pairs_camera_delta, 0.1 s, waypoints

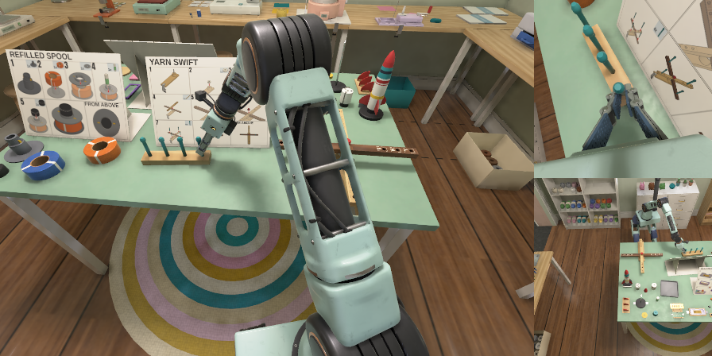R -217 -101 827, -51 48 71, 25 -71 66, 11. Base. Camera 597, 0 -68 -74

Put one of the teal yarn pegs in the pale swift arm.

position x=+1 y=-17 z=-19 rotation rx=+0.2 ry=+0.0 rz=-0.4 grip=-11 | base forward=+0 left=+0 turn_left=+0.0
